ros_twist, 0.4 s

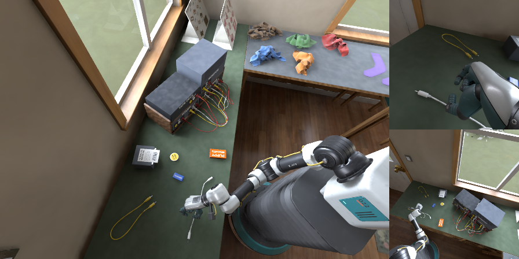R 536 -332 60, 38 34 -86, 67 -74 0, 12, tips 17 28 106, 18 66 107, 7 44 74, -10 40 66, -21 39 60. Base. Camera 571 -302 1054, -30 -37 -88, -81 59 3

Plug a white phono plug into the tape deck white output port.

twist: {linear: {x: 0.005, y: 0.006, z: -0.002}, angular: {x: -0.01, y: 0.01, z: 0.00}}
gripper: {position: 0.011}
thumb: {thumb_x: 0.000, thumb_y: 0.000, thumb_z: 0.000}
index: {index_x: 0.000, index_y: 0.000, index_z: 0.000}
middle: {middle_x: 0.000, middle_y: 0.000, middle_z: 0.000}
ring: {ring_x: 0.000, ring_y: 0.000, ring_z: 0.000}
little: {little_x: 0.000, little_y: 0.000, little_z: 0.000}
cmd_vel: {linear: {x: 0.043, y: 0.103}, angular: {z: 0.000}}
